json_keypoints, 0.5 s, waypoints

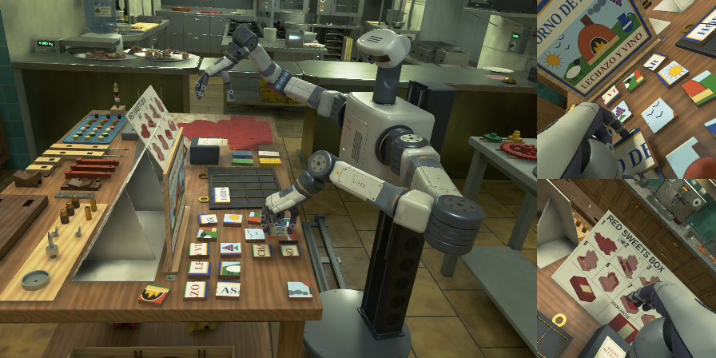R 534 -323 283, 0 0 -100, 100 0 0, 96, tips 15 -12 123, 21 106 124, 4 106 125, -13 107 122, -28 104 102. L 438 244 69, 1 0 -100, -97 23 -1, 32, tips 15 -14 124, 15 -78 126, 6 -44 64, -9 -41 57, -21 -41 52. Base. Camera 718 1161 667, -24 -87 -43, -97 23 6
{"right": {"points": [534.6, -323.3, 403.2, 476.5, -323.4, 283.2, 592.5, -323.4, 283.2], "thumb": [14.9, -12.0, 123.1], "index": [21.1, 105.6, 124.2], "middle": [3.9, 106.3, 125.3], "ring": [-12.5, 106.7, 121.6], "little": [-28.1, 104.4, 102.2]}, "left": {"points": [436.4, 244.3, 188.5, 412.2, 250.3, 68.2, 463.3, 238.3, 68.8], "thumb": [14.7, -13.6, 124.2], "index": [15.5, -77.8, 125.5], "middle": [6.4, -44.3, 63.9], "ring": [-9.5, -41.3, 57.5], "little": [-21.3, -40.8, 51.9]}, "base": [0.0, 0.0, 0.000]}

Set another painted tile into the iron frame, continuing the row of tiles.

{"right": {"points": [534.4, -323.9, 403.0, 476.3, -323.8, 283.0, 592.3, -323.8, 283.0]}, "left": {"points": [466.7, 116.2, 188.2, 451.8, 119.9, 67.7, 488.5, 112.7, 68.7], "thumb": [15.7, -30.0, 122.4], "index": [16.9, -62.4, 123.3], "middle": [6.4, -44.4, 63.6], "ring": [-10.6, -42.1, 56.6], "little": [-21.3, -41.7, 51.6]}, "base": [0.0, 0.2, 0.000]}
